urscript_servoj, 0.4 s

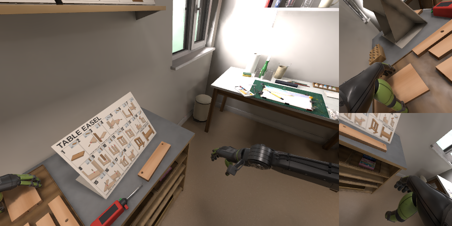R joints 18 79 -46 119 43 -38 37, 402 -330 49, 1 -1 -100, 96 27 1, 69, tips 15 5 124, 21 89 125, 4 89 125, -13 90 122, -27 91 108. L joints 71 68 -104 53 149 -54 -92, 463 514 31, 0 -1 -100, -65 76 -1, 96, tips 15 11 123, 21 -105 124, 4 -105 125, -12 -105 122, -28 -103 103. Torso joints 455. Base. Head -13 38. Camera 107 -18 637, 77 -17 -61, -22 -98 0
servoj([0.3102, 1.3838, -0.8108, 2.0690, 0.7560, -0.6644, 0.6382]) # right
rq_move(71) # right
set_thumb([0.015, 0.005, 0.124]) # right
set_index([0.021, 0.089, 0.125]) # right
set_middle([0.004, 0.089, 0.125]) # right
set_ring([-0.013, 0.090, 0.122]) # right
set_little([-0.027, 0.091, 0.108]) # right
servoj([1.2459, 1.1932, -1.8224, 0.9270, 2.5996, -0.9482, -1.6102]) # left
rq_move(0) # left
set_thumb([0.015, 0.011, 0.123]) # left
set_index([0.021, -0.105, 0.124]) # left
set_middle([0.004, -0.105, 0.125]) # left
set_ring([-0.012, -0.105, 0.122]) # left
set_little([-0.028, -0.103, 0.103]) # left
set_torso([0.455])
set_base([0.000, 0.000, 0.0000])
set_head([-0.2222, 0.6586])

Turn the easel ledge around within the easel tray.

servoj([0.3128, 1.3836, -0.8102, 2.0696, 0.7600, -0.6673, 0.6356]) # right
set_thumb([0.015, 0.004, 0.124]) # right
servoj([1.1501, 1.1651, -1.7232, 0.8751, 2.5819, -0.9526, -1.6341]) # left
set_thumb([0.015, 0.011, 0.124]) # left
set_ring([-0.013, -0.105, 0.122]) # left
set_torso([0.454])
set_base([0.000, 0.000, -0.0003])
